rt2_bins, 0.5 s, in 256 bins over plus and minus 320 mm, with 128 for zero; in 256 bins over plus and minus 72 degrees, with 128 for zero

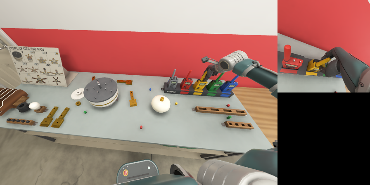R 531 -543 948, 0 0 -100, 84 -54 0, 8, tips 15 33 124, 24 56 126, 5 56 125, -10 43 56, -22 42 51. Base. Head -9 50. Camera 128 -18 1378, 63 -10 -77, -16 -99 0

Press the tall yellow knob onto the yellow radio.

0 128 127 137 128 128 128 191 128 125 128 128 131 128 128 132 128 128 127 131 128 127 131 128 128 128 128 128
